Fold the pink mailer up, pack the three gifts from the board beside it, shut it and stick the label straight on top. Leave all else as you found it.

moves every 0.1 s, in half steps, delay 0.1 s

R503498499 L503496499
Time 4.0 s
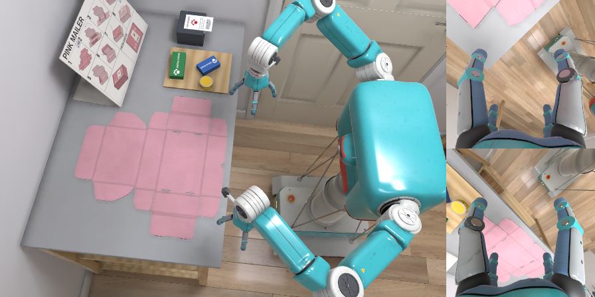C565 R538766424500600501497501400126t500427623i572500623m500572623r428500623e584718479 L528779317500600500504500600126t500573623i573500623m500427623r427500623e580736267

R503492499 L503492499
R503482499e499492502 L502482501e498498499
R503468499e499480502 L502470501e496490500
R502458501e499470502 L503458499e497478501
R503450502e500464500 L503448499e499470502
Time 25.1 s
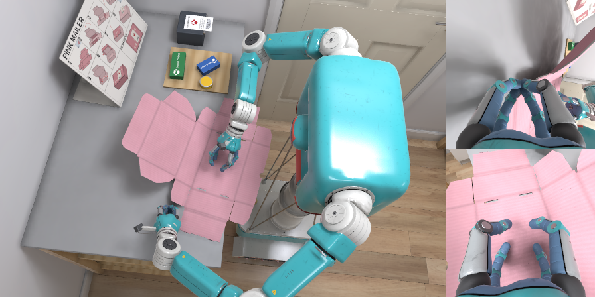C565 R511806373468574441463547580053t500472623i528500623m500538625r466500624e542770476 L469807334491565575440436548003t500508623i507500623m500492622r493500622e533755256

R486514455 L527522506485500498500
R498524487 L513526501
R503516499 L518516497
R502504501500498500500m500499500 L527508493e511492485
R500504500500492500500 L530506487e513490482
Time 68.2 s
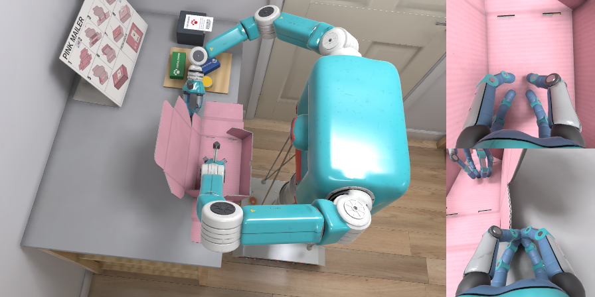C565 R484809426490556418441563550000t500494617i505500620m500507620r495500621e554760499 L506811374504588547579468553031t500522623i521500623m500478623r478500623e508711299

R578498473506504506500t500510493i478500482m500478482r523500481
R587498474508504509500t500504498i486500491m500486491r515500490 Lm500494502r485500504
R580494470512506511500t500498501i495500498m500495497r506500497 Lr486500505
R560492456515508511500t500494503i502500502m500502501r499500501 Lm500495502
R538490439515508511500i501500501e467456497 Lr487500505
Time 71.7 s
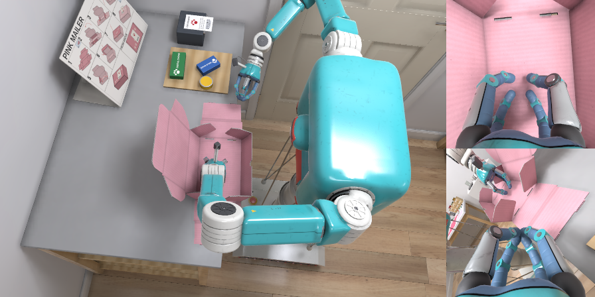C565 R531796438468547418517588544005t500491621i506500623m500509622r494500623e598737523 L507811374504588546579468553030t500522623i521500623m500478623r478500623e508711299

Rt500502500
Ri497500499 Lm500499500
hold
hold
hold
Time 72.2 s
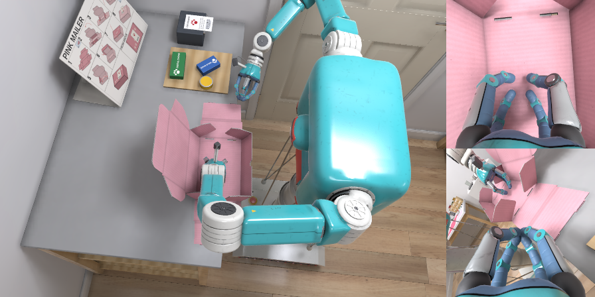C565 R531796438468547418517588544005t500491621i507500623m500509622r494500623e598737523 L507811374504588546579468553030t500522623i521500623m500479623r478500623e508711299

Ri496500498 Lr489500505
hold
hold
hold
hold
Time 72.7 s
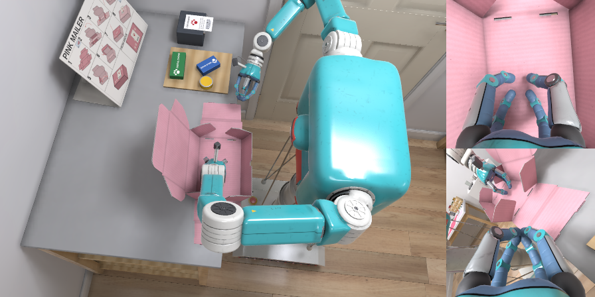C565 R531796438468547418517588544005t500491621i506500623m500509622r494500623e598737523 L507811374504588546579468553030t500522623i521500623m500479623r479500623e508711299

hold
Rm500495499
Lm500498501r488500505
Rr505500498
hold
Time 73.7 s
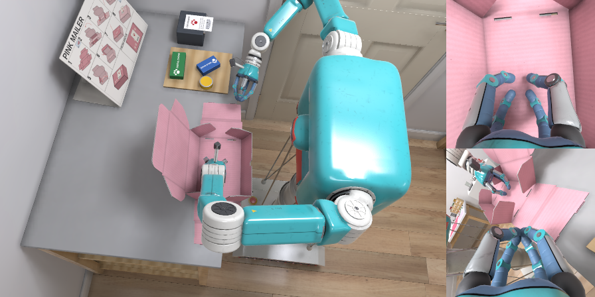C565 R528796438470548418523587543004t500491621i506500623m500509623r494500623e596737523 L507811374504588546579468553030t500522623i521500623m500478623r479500623e508711299

R386508485498516455500
R386516485505516455500
R389524485510516458500 Lm500498500r487500504
R401536487518516464500
R426550492527510476500 L499512502
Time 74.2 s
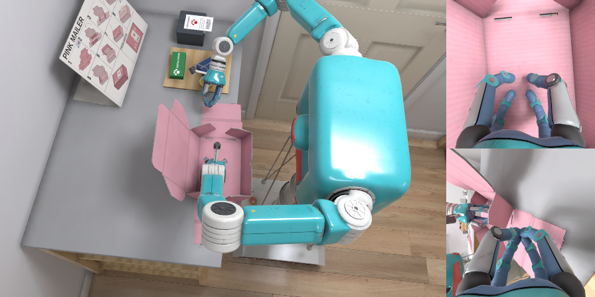C565 R498801433480562424561569540004t500491621i506500623m500509623r494500623e566741514 L507811374504588547578468553030t500522623i521500623m500478623r478500623e508711299

R453552498529506486500
R481544501 Lr487500505
R502530501
R516516500
R523504500m500496498 Lm500499501
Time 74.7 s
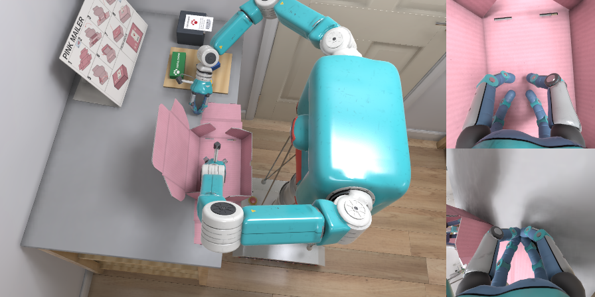C565 R490813433483574435568557547003t500491621i506500623m500507622r494500623e552742505 L507811374504588547579468553030t500522623i521500623m500478623r478500623e508711299

R528504500501502498500m500497498 Lr486500505
R528504500499506497500
R528504500498508499500
R523492500498508499500i499500498m500498498r501500498
R512466503498506499500
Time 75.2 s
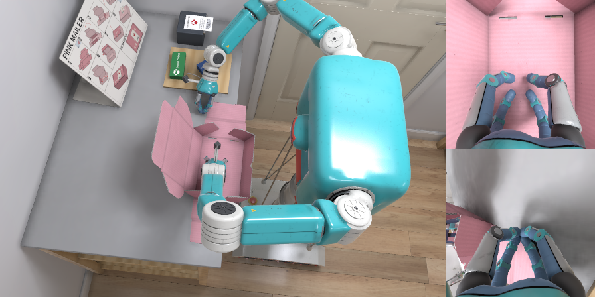C565 R495813433480574436570556544003t500491621i507500623m500507622r494500623e555739508 L507811375505588547578468553030t500522623i521500623m500478623r479500623e508711299

R517448507493508500500t500499501i505500501m500504501r495500501
R555454517481518501500r495500501 L497514498
R595474527470526499500t500498501i504500501m500503501
R608484529466528499500t500499500 L497516498r485500505
R602490524469526498500t500499500
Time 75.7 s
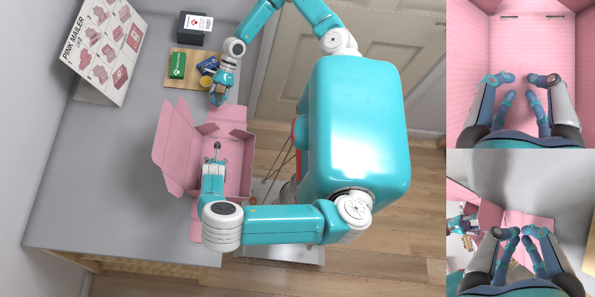C565 R510803438470564429576561523008t500490622i511500624m500511623r489500624e569733517 L507811375504588547578468553030t500522623i521500623m500479623r479500623e508711299

R581496516474524497500e596512521 L497518498
R565502512479520497500i499500500e583514513
R558504508480518495500t500500501m500499500r501500500e579524506 Lm500498501
R558504508480518495500e582528501 L496520500r484500505
R561508507479520493500e592532497
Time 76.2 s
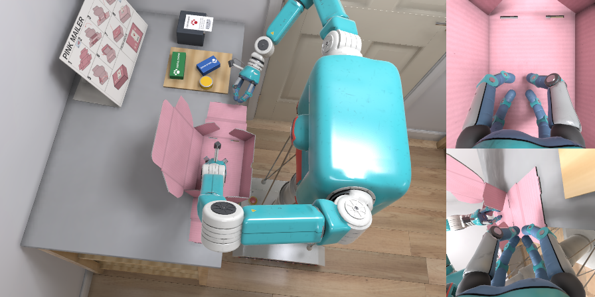C565 R530802442457549424580560493009t500489623i511500624m500512623r489500624e596736523 L507811374504588547579468553030t500522623i521500623m500479623r479500623e508711299

R561512507477522492500t500501500i499500499m500499500r501500499e591534490 L496522500
R559514506477522492500 Lr483500505
R548530505478522499500 Lm500497501
R531558502479522509500
R512576500487522518500 L495524497
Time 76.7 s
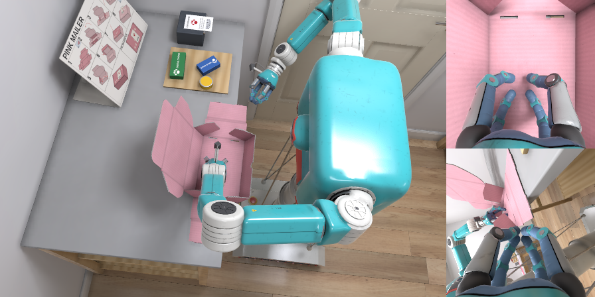C565 R545808443443535426577553465007t500490623i510500623m500511623r490500623e621746520 L507811375504588547579468553029t500522623i521500623m500479623r479500622e508711300

R492580493499518525500 Lm500497502
R486560492503510518500 Lr482500506
R491526495503504506500 L494522499m500496502
Lr481500506
R497500501
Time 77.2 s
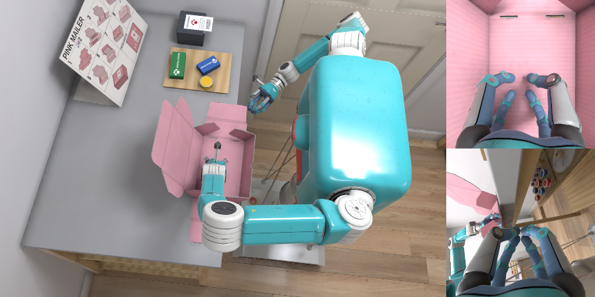C565 R544822442430524432564563456007t500490623i510500623m500510623r490500623e636770505 L507811375504588547578468553029t500522623i521500623m500479622r479500622e508711300

Lm500495503
R481498489502502501500 Lr480500506
R456494472503506502500
R448478466505502503500 Lm500494503
R460456470508494502500
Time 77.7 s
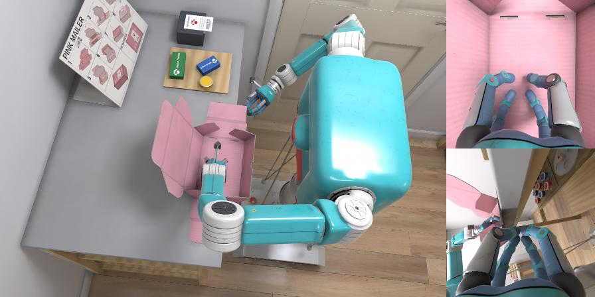C565 R538821438429524434563564456007t500490623i510500623m500510623r490500623e633772504 L507811375504588547578468553029t500522623i521500623m500480623r479500622e508711300

R473440480517482503500 Lr479500507
R481430485524468507500t500499500i501500500m500501500r499500500 Lm500493503
R476432486532454516500t500494500i506500500m500506500r492500500
R468440484538440526500t500496500i504500500m500504500r493500501 Lr478500506
R466456487535440536500t500492500i508500500m500508500r488500501e404438523
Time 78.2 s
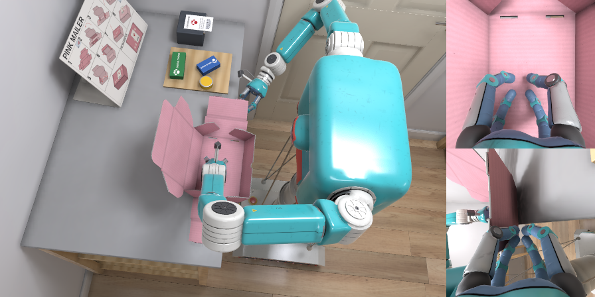C565 R532805432446534423563577490013t500487623i513500623m500513623r488500622e611757518 L507811374504588547579468553029t500522623i521500623m500480623r479500623e508711300

R469472494524448542500t500493500i507500500m500507500r487500500e448486502 Lm500492503
R478482494516456541500t500492500i509500500m500508500r486500500e473514494 Lr477500506
R480484495513460542500t500488500i510500500m500510500
R483488497510466543500t500489500r496500500
R485492498510470543500t500484500i510500500m500510500r495500500 Lm500491503
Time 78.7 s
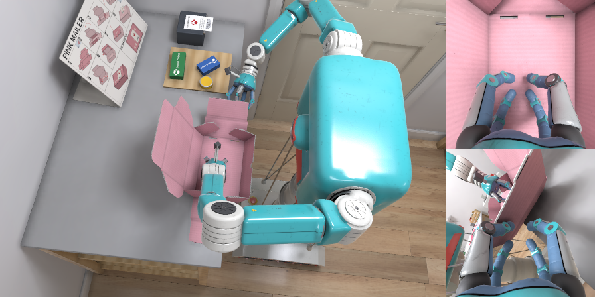C565 R526799430470534411523593528035t500475623i524500623m500524623r472500623e595752520 L507811374504588547578468553029t500522623i521500623m500480623r479500623e508711300

R485494498509472540500t500487500i508500500m500508500r495500500 Lr476500506
R482494495506474538500t500484500i510500501m500510501r491500501
R481496494503478534500t500487499i509500500m500509500r492500500
R477498492503478532500t500485499i510500500m500510500r490500500 Lm500490503r475500506
R475498488502480529500t500487499i510500500m500510500r491500500
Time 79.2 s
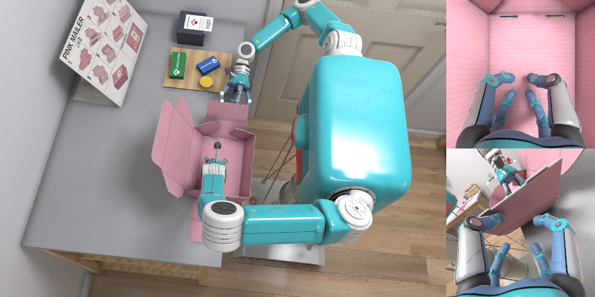C565 R523797429481530407480592534068t500456622i537500623m500537623r463500623e592759516 L507811374504588547579468553029t500522623i521500623m500480623r479500623e508711300

R474498485501482526500t500481499i515500500m500515500r485500500
R476496477503482527500t500482499i514500500m500514500r486500500 Lm500489503
R481490464505482531500t500486499 Lm500489502r474500505
R488482449513484530500t500494500
R488474436523486529500t500500501r499500500
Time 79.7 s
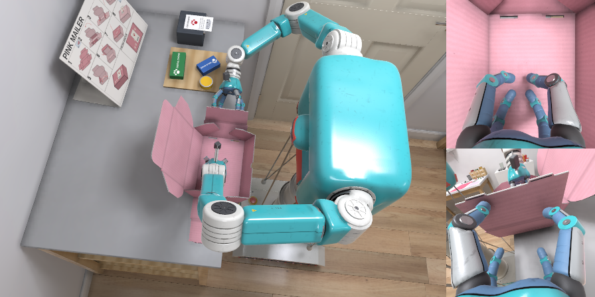C565 R518796421489529405450581531108t500433621i554500623m500554624r446500623e584766511 L507811375504588547579468553029t500522623i521500623m500479623r479500623e508711300

R489472431538488522500t500503501i502500500m500502500r498500500 Lm500489503r474500506
R490478437554490515500t500505501
R491494444562492508500t500506501
R490516448565496498500t500507501
R491522463552502493500t500506501 Lm500489504
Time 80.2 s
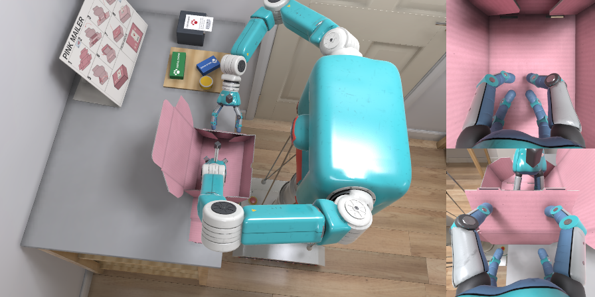C565 R516793405492566426434553554105t500438622i557500623m500556624r444500623e561751508 L507811375504588547579468553030t500522623i521500623m500479622r479500622e508711300

R493512484527502497500
hold
R496502502501500498500t500505501i493500501m500495500r506500500 Lm500488504
Rt500510501i485500501m500487500r514500500
Rt500515500i478500499m500480499r520500499
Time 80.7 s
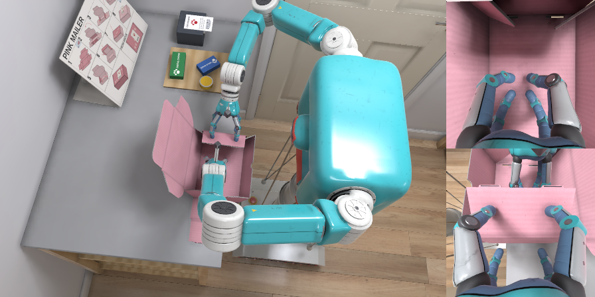C565 R516795402493579439435543563097t500443623i556500623m500554624r447500623e549746501 L507811375504588547579468553030t500522623i521500623m500479623r479500622e508711300

Rt500510500i485500500m500488500r511500500
Rt500503500i495500500m500499500r500500501
Rt500497500i503500501m500507501r493500501
Rt500494500i507500501m500510500r490500500 L500508496t500506500i506500500m500481503r468500504
Rt500498499i506500500m500507499r494500499 L507484492499498497500m500479503r466500504
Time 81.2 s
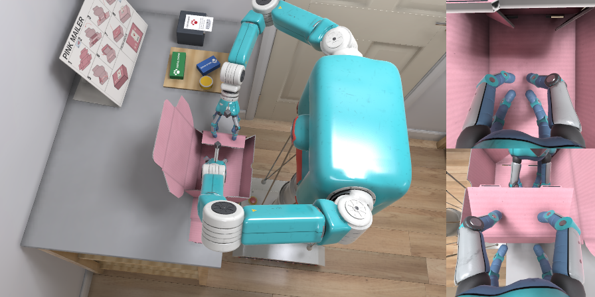C565 R516795402493579439435543563080t500451624i544500623m500545624r455500624e549746501 L507811375504588547579468553031t500522623i521500623m500478623r479500623e508711300

Rt500493499i514500499m500510499r489500499 L511462488501496494500t500507500i508500500m500478502r464500502
Rt500494500i514500499 L512450486507496495500t500507500i509500500m500490499r469500498
Ri511500499m500506500r494500500 L510444487514498496500t500506500i508500500m500502498r497500498
L508448486520498498500t500509500i510500500m500502498r511500498
L507454483524500498500t500513500i513500500m500496499r510500498
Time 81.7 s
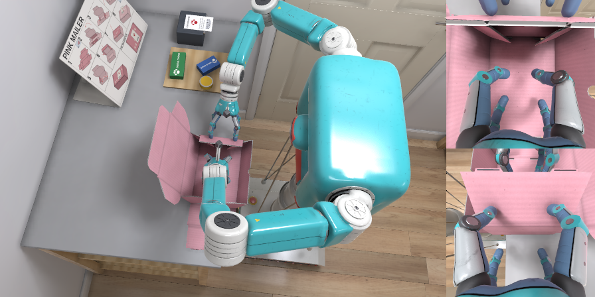C565 R515796402493579439436543563099t500443623i562500622m500556623r444500623e549746501 L509800372506585553576462552060t500533623i533500623m500460624r446500625e511706291

Ri499500501 L505454482528502495500r506500498
Ri498500501 L505460482530500496500t500508500i509500500m500494500r500500499
Ri496500501 L504466481530500496500t500508500i509500500m500492500r495500500
Ri496500500 L504468481530502496500t500507500i508500500m500493500r494500500
Ri496500500 L501474478529502498500t500510500i510500500m500490500r490500500
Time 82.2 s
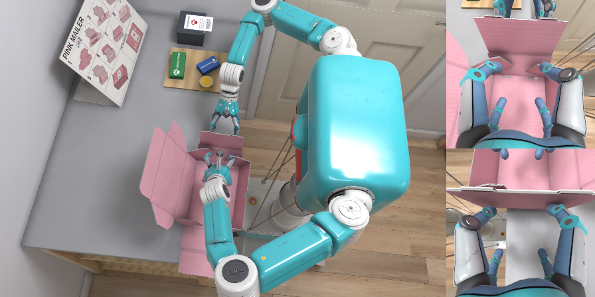C565 R515796402493579439436544563100t500443623i560500623m500556623r444500623e549746501 L510789367508568573575447540083t500549623i548500624m500452624r452500623e517715269

L501476475530500496500t500506500i507500500r493500500
L501478470533500496500t500510500i511500500m500489500r489500500
L498480467534500497500t500505500i506500500m500494500r494500500
L499482465534500497500t500512499i512500499m500488499r488500499
Rt500499500i501500500m500501500r499500500 L499484469530500496500t500504499i504500499m500496499r496500499
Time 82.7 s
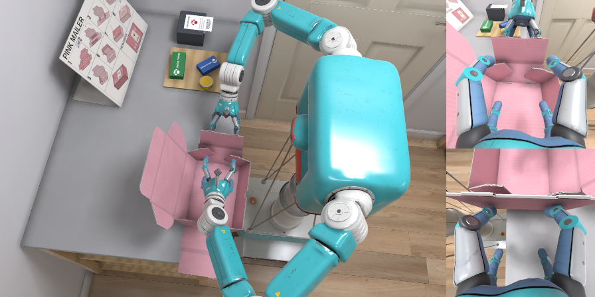C565 R515796402493579439436544563100t500443623i556500623m500556623r444500623e549746501 L509782360510544590573436523108t500561624i561500624m500439624r439500624e532736250

L499486474526500499500t500508500i509500500m500491500r491500500
Rt500498500i503500500m500503500r498500500 L499494481519500499500t500506500i506500500m500494500
Ri502500500m500502500 L501504491510500499500r495500500
Ri502500500 L501514498t500496500i495500500m500504500r504500500
L502524501m500505500
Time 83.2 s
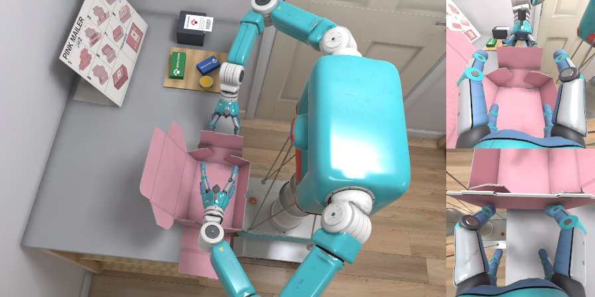C565 R515796402493579439436544563104t500441623i558500623m500558623r442500623e549746501 L509781354510527596572432512126t500572623i571500623m500429623r429500623e542749245

R501498498 L503522499t500494500i493500500m500507500r507500500
L503514499t500496500
L501508498t500490500i490500500m500510500r511500500
L504506498t500491500m500509500
L505504496t500492500i489500500m500510500r511500500
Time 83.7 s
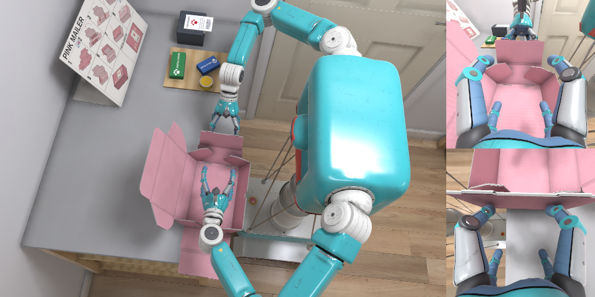C565 R515796402493579439436544563104t500441623i558500623m500558623r442500623e549746501 L509786354510527596572432512105t500559623i559500624m500441624r441500623e543752245

L502502497t500494500i496500500m500509500r504500500
L502504497t500495500i490500500m500511500r510500500
L503506499t500494500i490500500m500509500r510500500
R501498498503502499500 L503506499t500493500i489500500m500511500r511500500
L502508497t500492500i490500500m500505500r510500500
